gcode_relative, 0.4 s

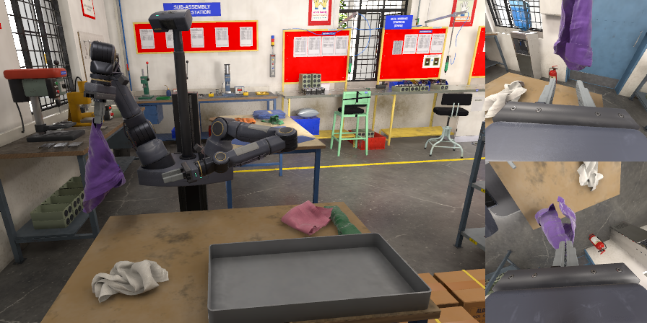R 474 -240 472, 14 -17 -98, 95 -24 18, 2. L 436 -42 232, 26 -96 -14, -97 -26 0, 40. Base. Camera 1581 164 665, -95 7 -32, 9 100 -3

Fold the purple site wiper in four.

T1 G91 G1 X0.0 Y0.0 Z0.0 A0.0 B0.0 C0.0 S0.0
